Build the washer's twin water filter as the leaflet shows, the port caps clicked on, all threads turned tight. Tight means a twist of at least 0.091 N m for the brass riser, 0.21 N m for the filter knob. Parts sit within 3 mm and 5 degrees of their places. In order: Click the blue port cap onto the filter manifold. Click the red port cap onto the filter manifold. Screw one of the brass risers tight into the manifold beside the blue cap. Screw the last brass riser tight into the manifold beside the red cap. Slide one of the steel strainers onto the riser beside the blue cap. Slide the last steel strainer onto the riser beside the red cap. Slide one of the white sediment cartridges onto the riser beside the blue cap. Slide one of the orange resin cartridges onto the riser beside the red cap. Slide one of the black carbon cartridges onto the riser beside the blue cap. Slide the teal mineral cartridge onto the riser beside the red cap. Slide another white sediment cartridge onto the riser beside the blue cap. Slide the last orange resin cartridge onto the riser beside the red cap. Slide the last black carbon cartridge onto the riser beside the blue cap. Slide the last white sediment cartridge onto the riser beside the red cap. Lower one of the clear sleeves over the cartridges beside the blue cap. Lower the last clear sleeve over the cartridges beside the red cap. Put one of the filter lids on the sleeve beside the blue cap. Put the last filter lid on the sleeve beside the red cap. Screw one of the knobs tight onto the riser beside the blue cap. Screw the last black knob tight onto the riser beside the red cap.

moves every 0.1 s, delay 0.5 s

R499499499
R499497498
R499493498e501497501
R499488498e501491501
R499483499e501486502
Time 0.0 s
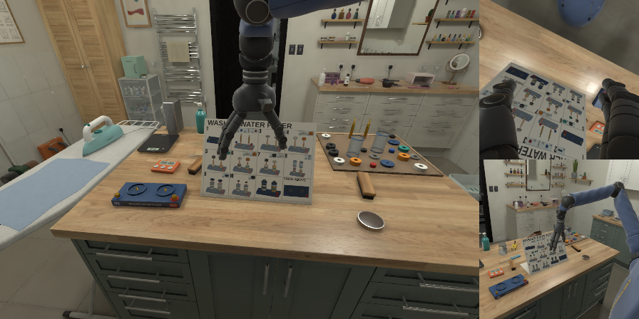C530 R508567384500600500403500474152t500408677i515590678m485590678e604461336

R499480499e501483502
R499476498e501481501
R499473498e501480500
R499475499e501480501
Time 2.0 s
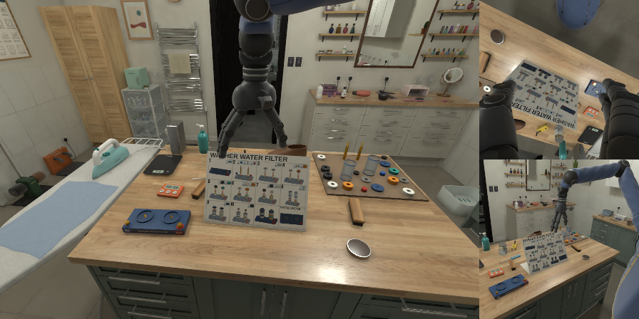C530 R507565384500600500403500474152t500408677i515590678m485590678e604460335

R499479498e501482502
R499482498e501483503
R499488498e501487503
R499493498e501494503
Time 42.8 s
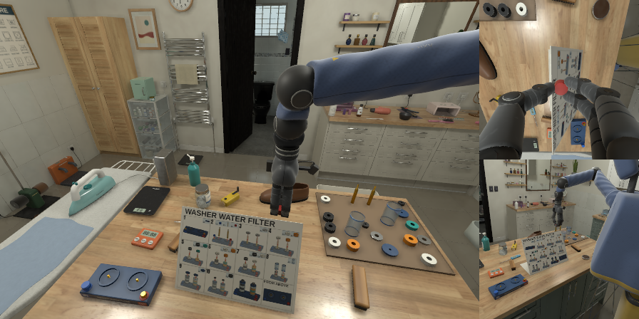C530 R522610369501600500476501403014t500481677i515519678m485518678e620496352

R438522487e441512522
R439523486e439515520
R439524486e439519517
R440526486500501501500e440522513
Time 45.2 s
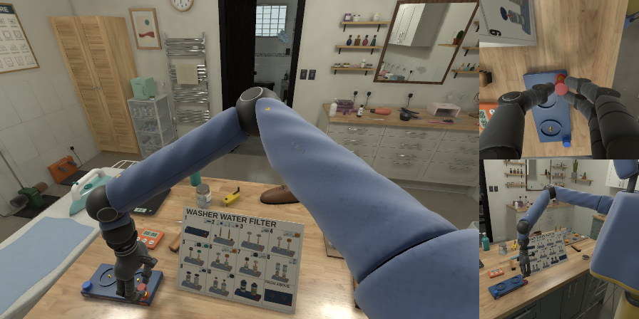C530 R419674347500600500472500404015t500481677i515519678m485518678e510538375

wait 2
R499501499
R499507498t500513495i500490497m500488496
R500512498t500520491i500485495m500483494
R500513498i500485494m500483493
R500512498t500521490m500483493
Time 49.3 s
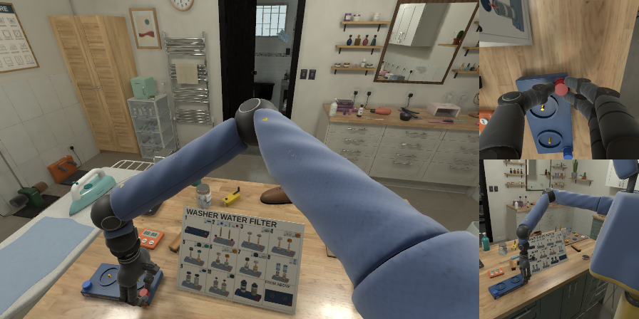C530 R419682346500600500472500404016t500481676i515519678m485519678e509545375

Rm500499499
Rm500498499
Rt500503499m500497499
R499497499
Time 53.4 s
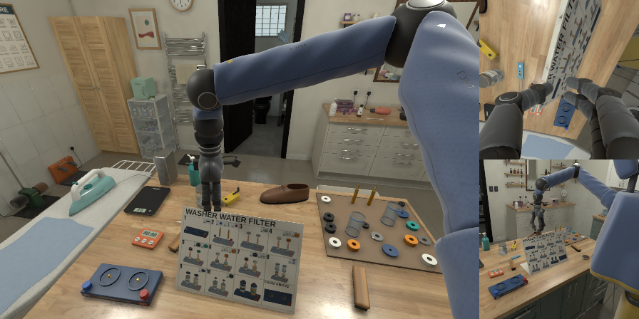C530 R484611382499600500508500400020t500478676i515521678m485520678e587496366

R557507529501492499500e537512486
R557509529501492499500e533513486
R557511529501492499500e530514487
R556511529501492499500e527514488
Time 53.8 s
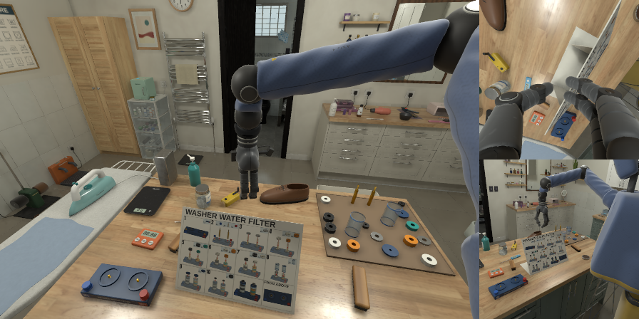C530 R510613395499600500521500402020t500478676i515521678m485520678e608499360

R556512529501492499500e524513490
R556514529501492499500e521513491
R556515529501492499500e518514492
R555516529501492499500e515514494
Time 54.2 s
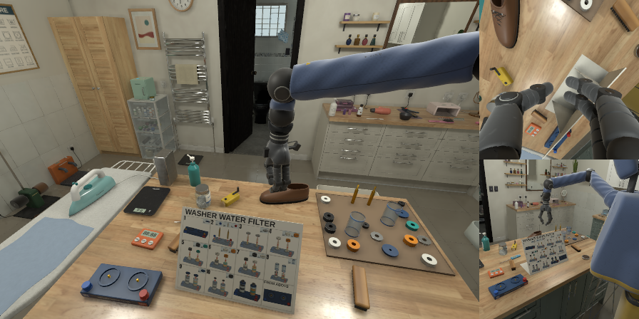C530 R535617409499600500533500406020t500478676i515521678m485520678e624504353

R555515529501492499500e512513496
R556515529501492499500e509513498
R556515528501492499500e506513500
R555515529501493499500
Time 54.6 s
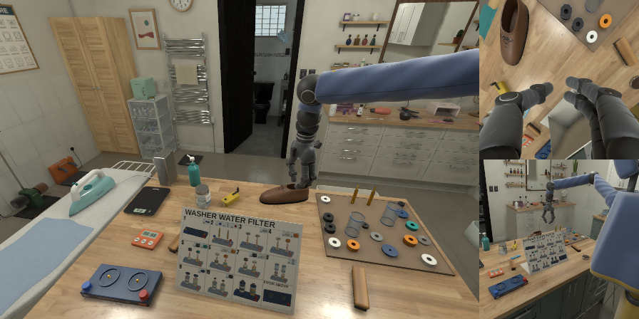C530 R563625424499600499546500411020t500478676i515521678m485520678e634509348

R555515529502493499500e504523505
R555515529502493499500
R556515528501493499500e495522510
R555515529501493499500e491525514
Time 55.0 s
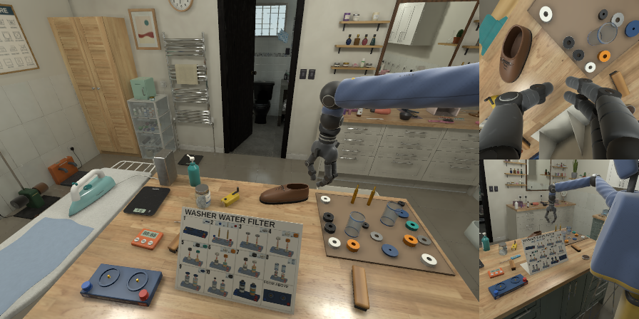C530 R585632436499600499556500417020t500478676i515521678m485520678e639514346

R554515529501493499500
R554515529502494499500
R552516528502494499500
R548517526501495498500
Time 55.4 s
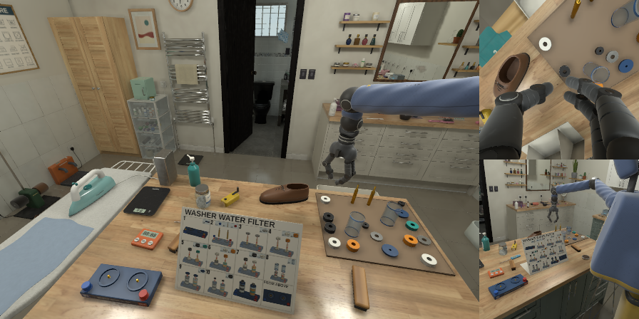C530 R610639449499600499564500423020t500478676i515521678m485520678e639522348

R534518519501496498500e470534526
R518518511502497499500e479536518
R507512503e487528511
R500504499501500499500e490518507
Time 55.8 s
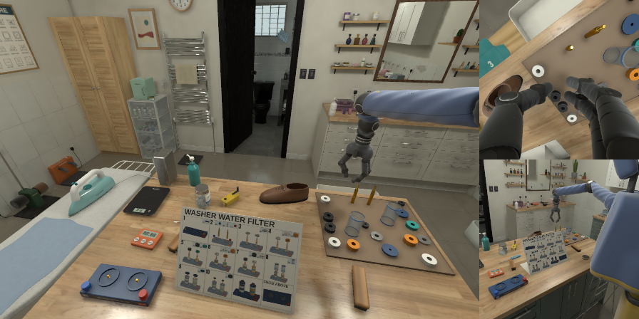C530 R634647462498600499572500430020t500478676i515521678m485520678e632531355

R498498498
hold
hold
hold
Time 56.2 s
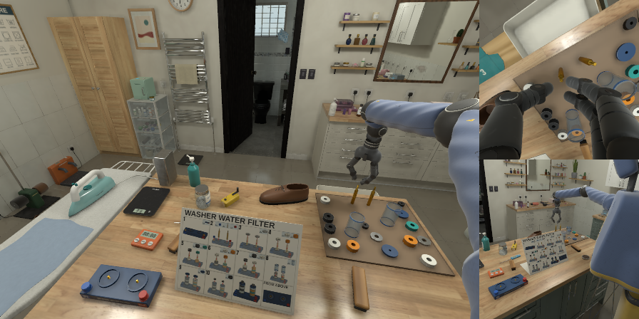C531 R645657468499600500575500434020t500478676i515521678m485520678e625543361

hold
hold
hold
hold
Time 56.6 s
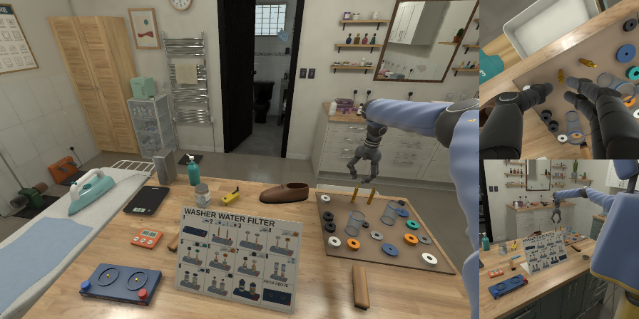C531 R645654469500600500575500434020t500478676i515521678m485520678e626541361

R499497496
R498497496
hold
R499498497
hold
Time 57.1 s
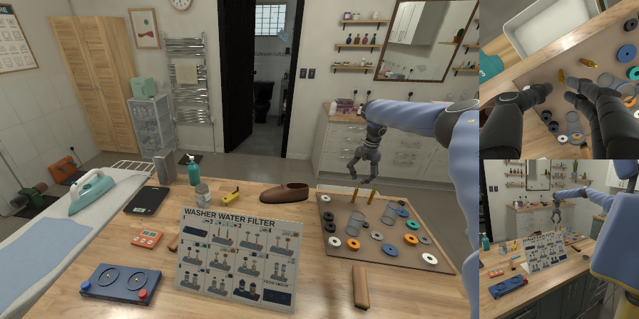C531 R645654469500600500575500434020t500478676i515521678m485520678e626541361

R499498497
R499503497
R500511498
R501521499
R500529498
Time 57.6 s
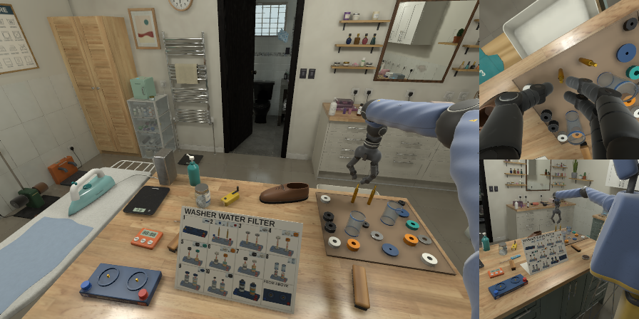C531 R645654468500600500575500434020t500478676i515521678m485520678e626541361

R499531497
R499526497e488530508
R499520498e488529507
R499514497e488525507
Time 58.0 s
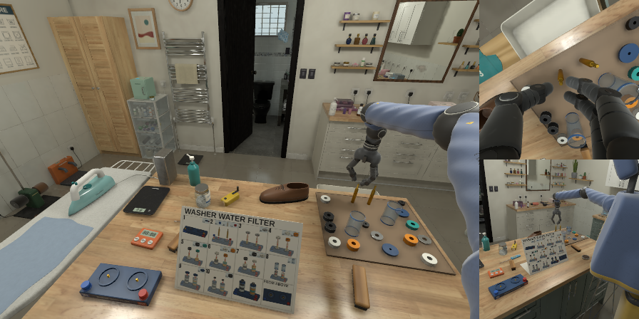C530 R646659469500600500575500434020t500478676i515521678m485520678e625545362

R498506497e488520506
Re489513508
hold
hold
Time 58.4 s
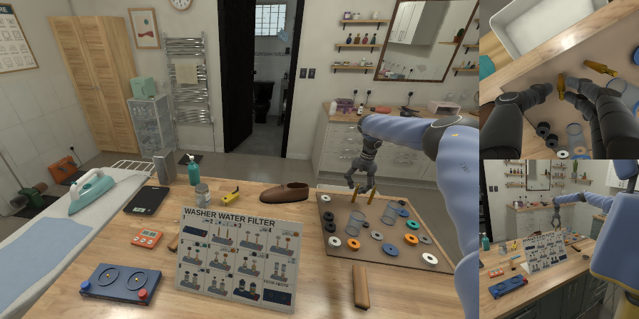C531 R646670469500600500575500434020t500478676i515521678m485520678e623552363

Rt500505500i500496500m500496500
hold
Ri500496500m500496500
Rt500505500i500496500m500496500
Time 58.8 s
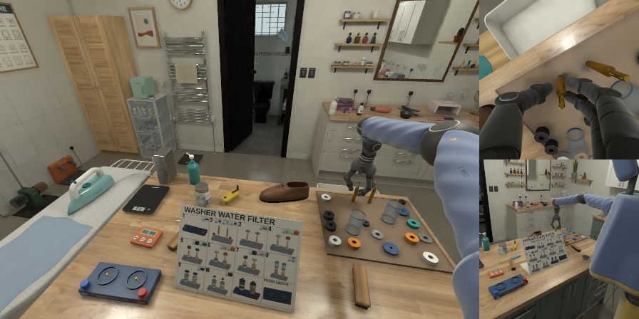C531 R646672469500600500575500434020t500478676i515521678m485520678e624554363

Ri500496500m500496500
Rt500505500i500496500m500496500
Rt500505500i500496500m500495500
Rt500499500i500499500m500501500
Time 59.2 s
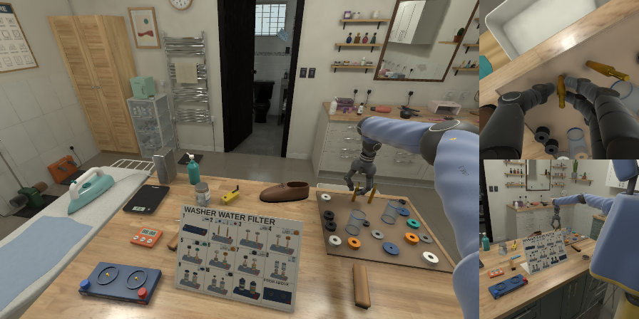C531 R646672469500600500575500434011t500483676i515517678m485516678e623554363

Rt500502499i500498499m500498499
Rt500505497i500496498m500496498
Rt500507497
Rt500505498i500497499m500497499
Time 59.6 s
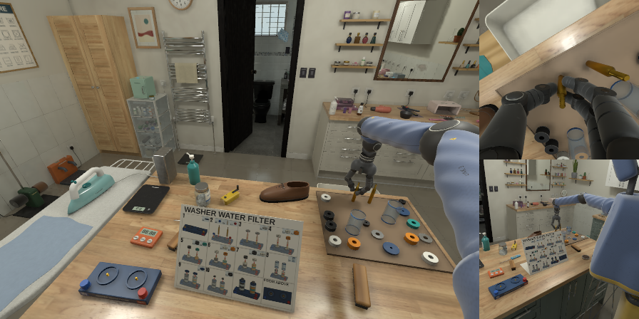C531 R646672469500600500575500434004t500487677i515514678m485513678e623554363

Rm500497499
hold
Ri500496499
hold
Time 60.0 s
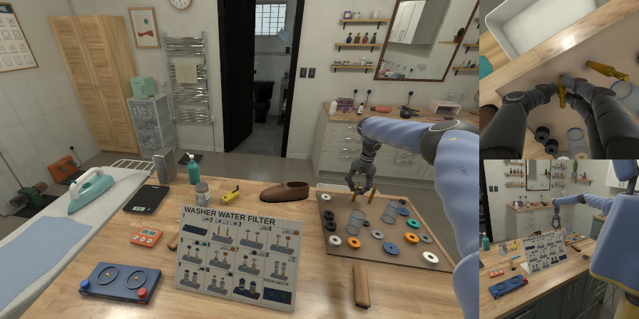C531 R646672469500600500575500434003t500487676i515513678m485512678e623554363

hold
R499487497
R497475497
R487462495500498500500
R474455492500496500500
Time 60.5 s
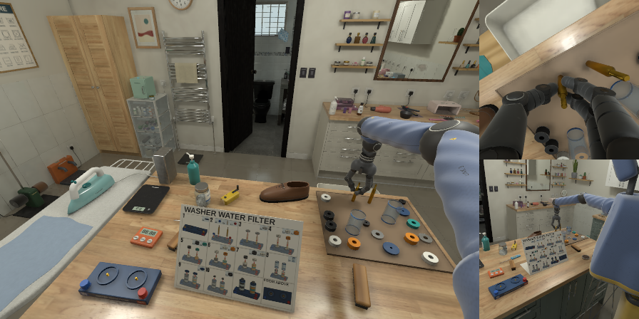C531 R646672469500600500575500434002t500487676i515513678m485512678e623554363

R458457491500494500500t500506498m500496499
R447464490499492500500t500507497i500495498m500495498
R439472489499490500500
R436478490499489500500i500494498
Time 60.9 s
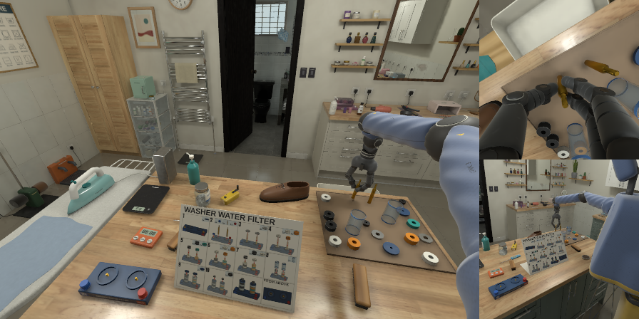C531 R642661468500600501576501435002t500487676i515513678m485512678e627548361

R436483490499489500500e486489508
R434485489499489501500e484489509
R434485489499489501500e482492510
R434486488499488501500e480493511
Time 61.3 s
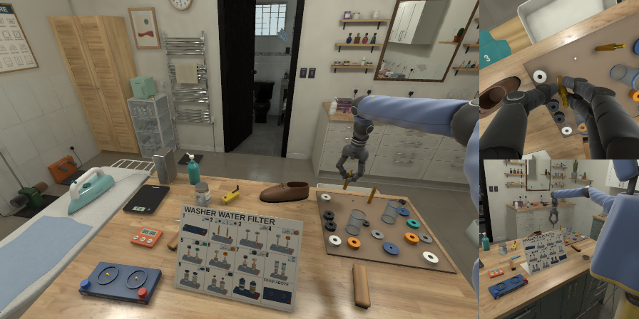C530 R618647464501600501584500446001t500488676i515513678m485511677e632536357

R434487489500488501500
R434486489500488501500
R435487489499488500500
R435487489499488500500e468491515
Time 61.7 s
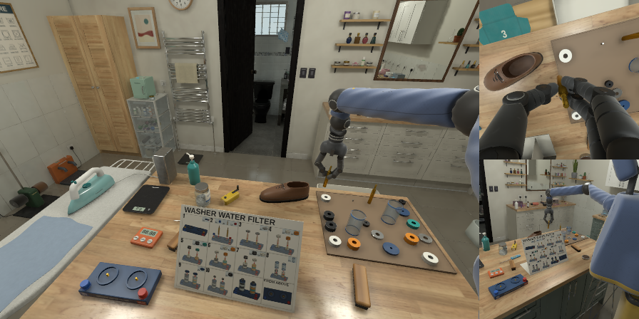C531 R594641460501600501591500459001t500488676i515513678m485511677e627530359

R433487488500487501500e463479514
R435487487500487501500e463481513
R435487486500487500500e463489513
R435489485500487500500e464495513
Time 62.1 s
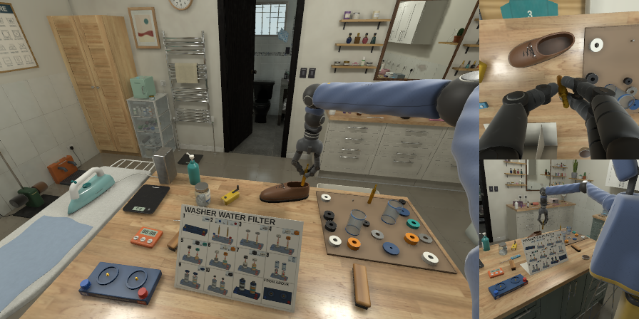C531 R561636455501600500598499479001t500488676i515513678m485511677e618526363

R435490485500487501500e462496513
R435491484499487501500e461496512
R436493482500487500500e460497511
R436494480500487500500e459497510
